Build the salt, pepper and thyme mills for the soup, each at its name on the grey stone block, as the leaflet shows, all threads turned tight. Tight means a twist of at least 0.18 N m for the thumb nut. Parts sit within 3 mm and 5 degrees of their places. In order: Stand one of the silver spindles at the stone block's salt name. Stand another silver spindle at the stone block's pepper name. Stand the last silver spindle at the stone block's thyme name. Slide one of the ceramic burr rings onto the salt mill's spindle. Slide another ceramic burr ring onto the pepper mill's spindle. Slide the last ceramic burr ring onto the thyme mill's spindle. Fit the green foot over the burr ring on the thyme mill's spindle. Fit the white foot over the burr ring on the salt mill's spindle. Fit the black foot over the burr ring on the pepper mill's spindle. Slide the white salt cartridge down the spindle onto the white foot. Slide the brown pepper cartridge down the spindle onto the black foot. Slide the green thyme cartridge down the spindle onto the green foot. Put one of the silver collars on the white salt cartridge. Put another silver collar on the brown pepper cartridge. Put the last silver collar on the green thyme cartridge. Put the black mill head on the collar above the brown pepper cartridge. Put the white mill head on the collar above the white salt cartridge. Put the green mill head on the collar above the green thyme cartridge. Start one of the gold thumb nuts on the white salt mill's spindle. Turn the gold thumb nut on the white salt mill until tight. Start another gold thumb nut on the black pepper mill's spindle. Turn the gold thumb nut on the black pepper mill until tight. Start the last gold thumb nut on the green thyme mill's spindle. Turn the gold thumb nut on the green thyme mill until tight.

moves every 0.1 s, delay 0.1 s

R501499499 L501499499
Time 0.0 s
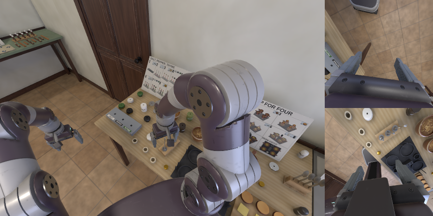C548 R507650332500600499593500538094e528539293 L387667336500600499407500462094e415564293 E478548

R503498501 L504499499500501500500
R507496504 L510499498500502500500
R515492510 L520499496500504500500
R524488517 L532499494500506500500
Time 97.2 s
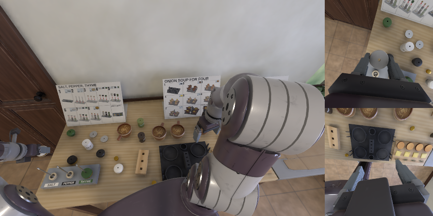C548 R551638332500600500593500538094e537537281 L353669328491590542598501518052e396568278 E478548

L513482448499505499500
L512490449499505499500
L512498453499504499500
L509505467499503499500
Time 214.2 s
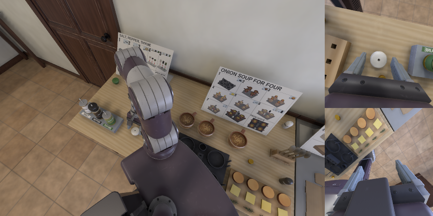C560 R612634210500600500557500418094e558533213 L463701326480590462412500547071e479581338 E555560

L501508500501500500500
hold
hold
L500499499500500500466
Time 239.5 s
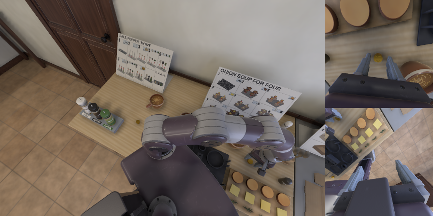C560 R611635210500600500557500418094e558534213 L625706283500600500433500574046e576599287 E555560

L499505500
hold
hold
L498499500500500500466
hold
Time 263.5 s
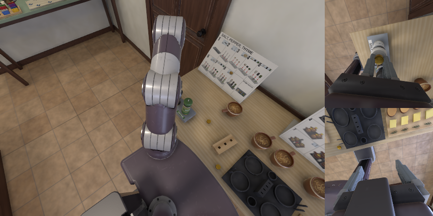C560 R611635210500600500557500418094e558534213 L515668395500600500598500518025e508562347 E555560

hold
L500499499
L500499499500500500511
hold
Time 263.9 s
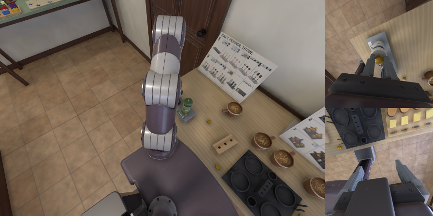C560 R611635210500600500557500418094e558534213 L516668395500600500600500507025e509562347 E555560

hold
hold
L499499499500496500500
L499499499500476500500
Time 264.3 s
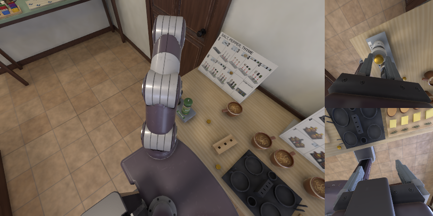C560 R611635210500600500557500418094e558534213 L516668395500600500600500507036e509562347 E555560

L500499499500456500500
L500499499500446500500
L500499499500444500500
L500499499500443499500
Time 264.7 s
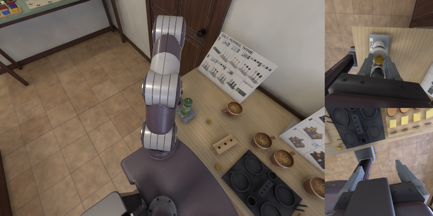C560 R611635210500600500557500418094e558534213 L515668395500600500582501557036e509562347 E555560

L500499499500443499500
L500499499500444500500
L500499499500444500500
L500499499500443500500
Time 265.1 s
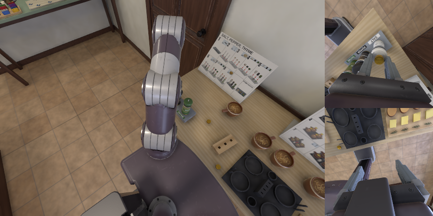C560 R611635210500600500557500418094e558534213 L515668395500600500513500599036e508562347 E555560

L500499499500443500500
L500499499500444500500
L500499499500444499500
L500499499500444499500
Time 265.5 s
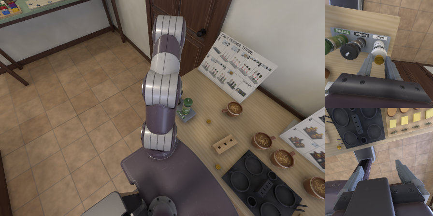C560 R611635210500600500557500418094e558534213 L516668395499600500435500576036e509562347 E555560

L499499499500444499500
L500499499500443500500
L500499499499443500500
L500499499500444499500
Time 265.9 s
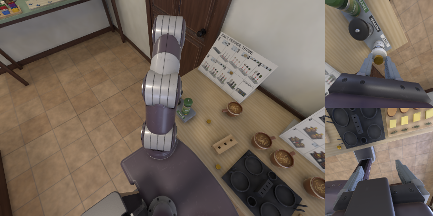C560 R611635210500600500557500418094e558534213 L515668395500600500400500503036e509561346 E555560

L500499499500444499500
L500499499500444499500
L500499499500443500500
L500499499500443500500
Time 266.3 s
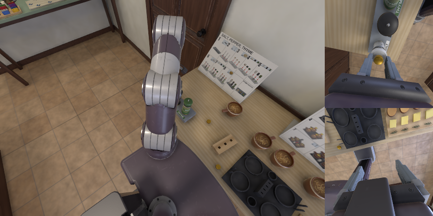C560 R611635210500600500557500418094e558534213 L516668395500600500430500429036e508562347 E555560

L500499499500444500500
L499499499500444500500
L500499499500444499500
L500499499501443499500
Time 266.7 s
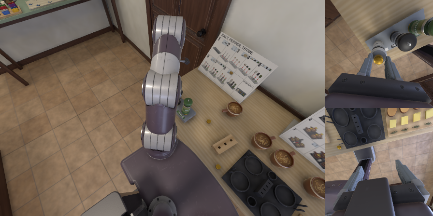C560 R611635210500600500557500418094e558534213 L515668395499600499506499400036e509562347 E555560

L500499499500443500500
L500499499500444500500
L500499500500448500500
L500499499500467500500
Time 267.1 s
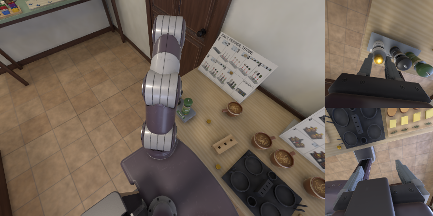C560 R611635210500600500557500418094e558534213 L516668395500600500578500437036e509562347 E555560

L500499499500487500500
hold
L500499499500501500476
hold
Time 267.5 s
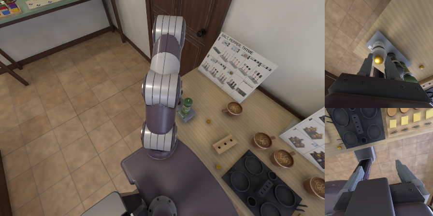C560 R611635210500600500557500418094e558534213 L516668395500600500593500464036e509562347 E555560

hold
hold
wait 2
L499499499501523500500
L499499499501546500500
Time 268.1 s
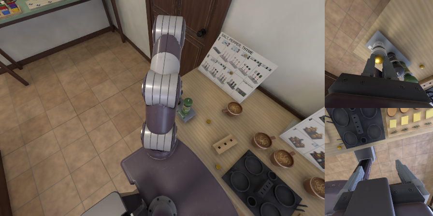C560 R611635210500600500557500418094e558534213 L516668395500600500593500463025e509562347 E555560

L500499499500555501500
L500499499500556501500
L500499499500557500500
L500499499501557500500
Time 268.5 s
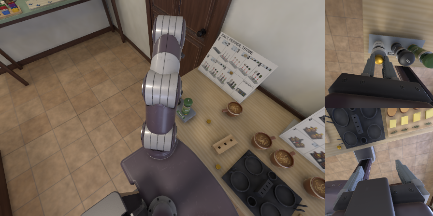C560 R611635210500600500557500418094e558534213 L516668395500600500543500410025e509562347 E555560

L500499499501556500500
L500499500500556500500
L500499500500557501500
L500499499501557500500
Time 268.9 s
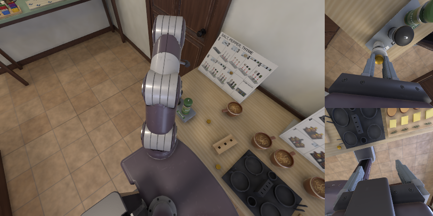C560 R611635210500600500557500418094e558534213 L516668395500600499463499407025e509562347 E555560

L500499499501556500500
L500499499501556500500
L500499499500557500500
L500499499500557500500
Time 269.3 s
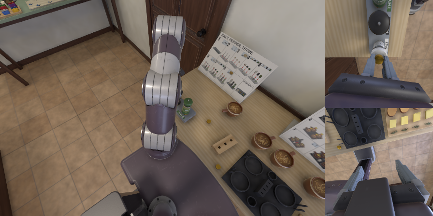C560 R611635210500600500557500418094e558534213 L515668395500600500406500465025e509562347 E555560

L500499499500556500500
L500499499500556500500
L500499499500556500500
L500499499501557500500
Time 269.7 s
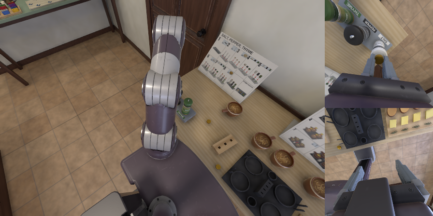C560 R611635210500600500557500418094e558534213 L515668395500600500411500546025e509562347 E555560

L500499499501557500500
L500499499500556500500
L500499499500556501500
L500499499500557501500
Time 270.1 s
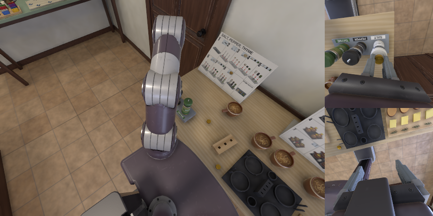C560 R611635210500600500557500418094e558534213 L515668395500600500474500597025e508562347 E555560

L500499499500557500500
L499499499501556500500
L499499498501556500500
L500499499501557500500
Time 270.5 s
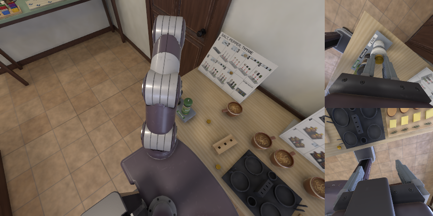C560 R611635210500600500557500418094e558534213 L515668395500600500554500584025e508562347 E555560

L500499499500557501500
L500499499500553501500
L500499499500533500500
L499499499500512500500
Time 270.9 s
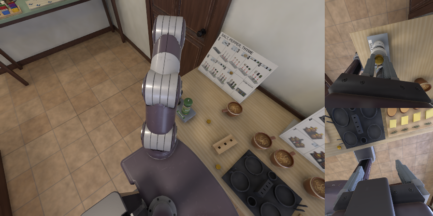C560 R611635210500600500557500418094e558534213 L516668395500600500598500518025e509562347 E555560

hold
hold
L500499499500500500512
hold
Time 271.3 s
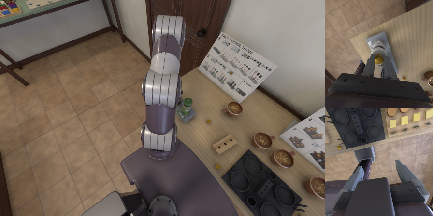C560 R611635210500600500557500418094e558534213 L515668395500600500600500507025e508562347 E555560

hold
hold
L500499499501496500500
L500499499501477500500
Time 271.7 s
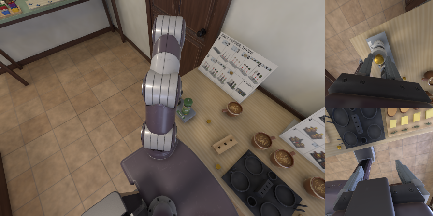C560 R611635210500600500557500418094e558534213 L516668395500600500600500508037e508562347 E555560

L500499499500456500500
L500499499499446500500
L500499499500444500500
L500499499500443500500
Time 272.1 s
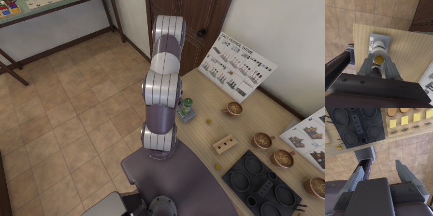C560 R611635210500600500557500418094e558534213 L516668395500600500576500565037e509562347 E555560

L500499499500443499500
L499499499500444499500
L499499499500444500500
L500499499500443500500
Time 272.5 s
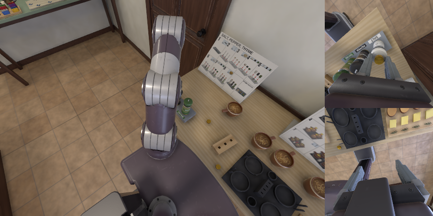C560 R611635210500600500557500418094e558534213 L515668395500600500503500600037e508562347 E555560

L500499499500443500500
L500499499500444499500
L500499499500444499500
L500499499500444499500
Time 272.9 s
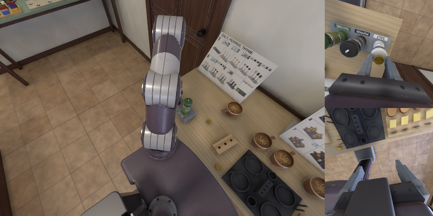C560 R611635210500600500557500418094e558534213 L515668395500600500428500569037e508562347 E555560

L500499499499444500500
L500499499499443500500
L500499499500443499500
L500499499501444499500
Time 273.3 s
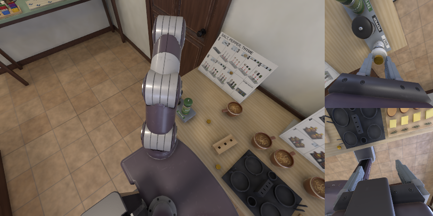C560 R611635210500600500557500418094e558534213 L515668395500600500400499493037e509562347 E555560

L500499499500444500500
L500499499500444500500
L500499499500443499500
L500499499500443499500
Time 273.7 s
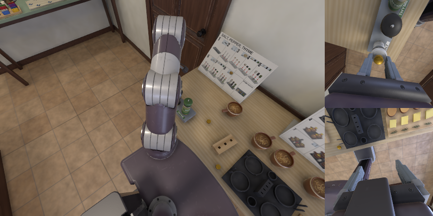C560 R611635210500600500557500418094e558534213 L516668395500600500438500422037e509562347 E555560

L500499499500444500500
L500499499500444500500
L500499499500444500500
L499499499500443499500
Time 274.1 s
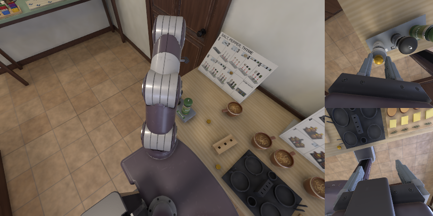C560 R611635210500600500557500418094e558534213 L516668395500600500516500401037e509562347 E555560

L500499499501443499500
L500499499500444500500
L500499499500448500500
L500499499500467500500
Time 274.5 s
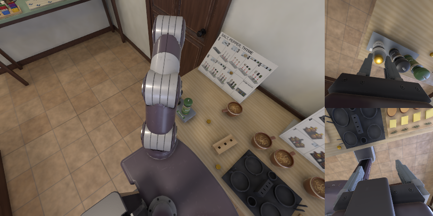C560 R611635210500600500557500418094e558534213 L516668395500600500584500445037e508562347 E555560

L500499499500487500500
hold
L500499499500501500476
hold
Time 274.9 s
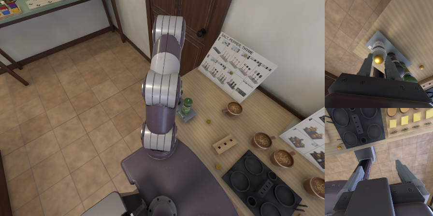C560 R611635210500600500557500418094e558534213 L516668395500600500593500463037e508562347 E555560

hold
hold
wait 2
L499499499500523500500
L499499499500546500500
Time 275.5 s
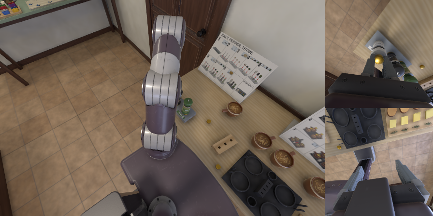C560 R611635210500600500557500418094e558534213 L516668395500600500591500459025e509562347 E555560

L500499499501555501500
L500499499501556501500
L500499499500557500500
L500499500500557500500
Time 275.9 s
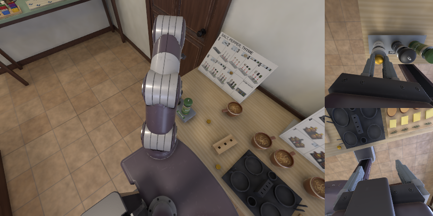C560 R611635210500600500557500418094e558534213 L515668395500600500534500406025e509562347 E555560

L500499499500556500500
L500499499501556500500
L500499499501557500500
L500499499500557500500
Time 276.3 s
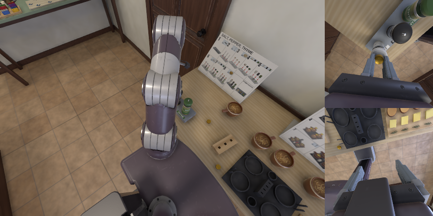C560 R611635210500600500557500418094e558534213 L515668395500600500453500412025e509562347 E555560

L500499499500556500500
L500499499501556500500
L500499499501556500500
L500499499500557500500
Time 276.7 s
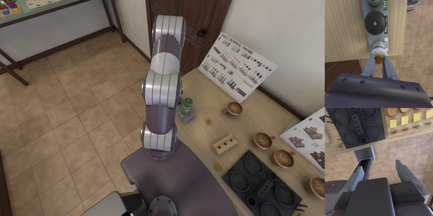C560 R611635210500600500557500418094e558534213 L515668395500600500403500475025e508562347 E555560

L500499499500557500500
L500499499500556500500
L500499499500556500500
L500499499500557500500
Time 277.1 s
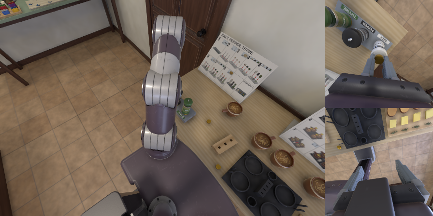C560 R611635210500600500557500418094e558534213 L515668395500600500416500555025e508562347 E555560

L500499499501557500500
L500499499501556500500
L500499499501556501500
L500499499500557501500
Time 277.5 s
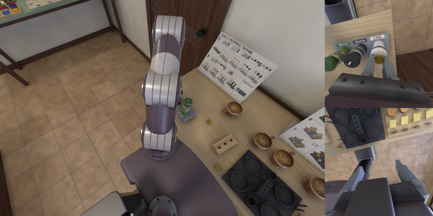C560 R611635210500600500557500418094e558534213 L515668395500600500484500599025e508562347 E555560

L500499499500557501500
L499499499500556500500
L499499499501556500500
L500499499501557500500
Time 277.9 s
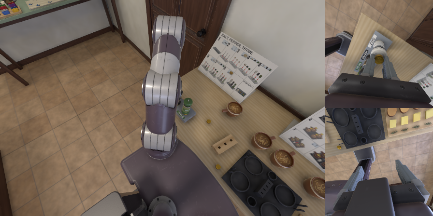C560 R611635210500600500557500418094e558534213 L515668395500600499563500578025e508562347 E555560

L500499499501557501500
L500499499500553500500
L500499499500533500500
L500499499500512500500
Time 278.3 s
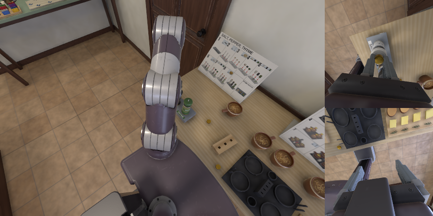C560 R611635210500600500557500418094e558534213 L515668395500600500599500511025e509562347 E555560

hold
hold
L500499499500500500511
hold
hold
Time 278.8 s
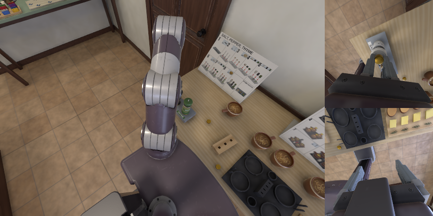C560 R611635210500600500557500418094e558534213 L516668395500600500600500507030e509562347 E555560

hold
L499499499500496500500
L499499499500478500500
L500499499500458500500
